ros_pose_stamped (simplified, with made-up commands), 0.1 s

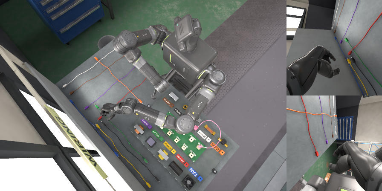R 233 -98 134, -65 -22 -73, 33 -95 -1, 16, tips 15 25 124, 15 69 126, 6 44 74, -10 40 66, -22 39 59. L 655 -88 134, 68 6 -73, -9 100 1, 16, tips 15 -25 124, 15 -69 125, 6 -43 74, -10 -40 66, -22 -39 59. Base. Camera 639 244 1169, -22 -25 -94, -72 69 -1
right_pose: {position: {x: 0.2331, y: -0.0983, z: 0.1340}, orientation: {x: 0.917, y: 0.155, z: -0.363, w: 0.058}}
right_gripper: {position: 0.0164}
right_thumb: {thumb_x: 0.0152, thumb_y: 0.0250, thumb_z: 0.1244}
right_index: {index_x: 0.0153, index_y: 0.0689, index_z: 0.1256}
right_middle: {middle_x: 0.0065, middle_y: 0.0438, middle_z: 0.0745}
right_ring: {ring_x: -0.0099, ring_y: 0.0404, ring_z: 0.0661}
right_little: {little_x: -0.0217, little_y: 0.0388, little_z: 0.0591}
left_pose: {position: {x: 0.6554, y: -0.0878, z: 0.1339}, orientation: {x: -0.040, y: 0.930, z: 0.019, w: 0.365}}
left_gripper: {position: 0.0161}
left_thumb: {thumb_x: 0.0149, thumb_y: -0.0249, thumb_z: 0.1243}
left_index: {index_x: 0.0153, index_y: -0.0688, index_z: 0.1252}
left_middle: {middle_x: 0.0061, middle_y: -0.0433, middle_z: 0.0743}
left_ring: {ring_x: -0.0101, ring_y: -0.0401, ring_z: 0.0657}
left_little: {little_x: -0.0215, little_y: -0.0388, little_z: 0.0594}
base: {forward: 0.0000, left: 0.0000, turn_left: 0.000}

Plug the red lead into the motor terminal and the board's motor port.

right_pose: {position: {x: 0.2163, y: -0.1313, z: 0.0994}, orientation: {x: 0.907, y: 0.053, z: -0.418, w: 0.026}}
right_gripper: {position: 0.0160}
right_thumb: {thumb_x: 0.0152, thumb_y: 0.0251, thumb_z: 0.1244}
right_index: {index_x: 0.0152, index_y: 0.0686, index_z: 0.1256}
right_middle: {middle_x: 0.0063, middle_y: 0.0430, middle_z: 0.0740}
right_ring: {ring_x: -0.0100, ring_y: 0.0403, ring_z: 0.0655}
right_little: {little_x: -0.0215, little_y: 0.0388, little_z: 0.0593}
left_pose: {position: {x: 0.6768, y: -0.1306, z: 0.0990}, orientation: {x: -0.014, y: 0.909, z: 0.007, w: 0.416}}
left_gripper: {position: 0.0159}
left_thumb: {thumb_x: 0.0148, thumb_y: -0.0250, thumb_z: 0.1243}
left_index: {index_x: 0.0147, index_y: -0.0689, index_z: 0.1249}
left_middle: {middle_x: 0.0057, middle_y: -0.0431, middle_z: 0.0742}
left_ring: {ring_x: -0.0102, ring_y: -0.0401, ring_z: 0.0657}
left_little: {little_x: -0.0212, little_y: -0.0389, little_z: 0.0595}
